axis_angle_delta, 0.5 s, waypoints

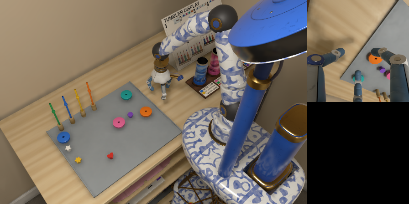R 421 61 970, 0 0 -100, -5 100 0, 68, tips 0 -42 147, 36 21 147, -36 21 147. Base. Camera -294 674 2084, 48 -38 -79, -64 -77 -2

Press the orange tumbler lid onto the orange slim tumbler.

position: 0.6 9.2 -5.7; rotation: 0.78 -0.62 0.11 0.5; gripper: 6.8; thumb: 0.0 0.0 0.0; index: 0.1 0.0 -0.1; middle: 0.0 0.0 -0.1
base: 0.0 0.0 0.0
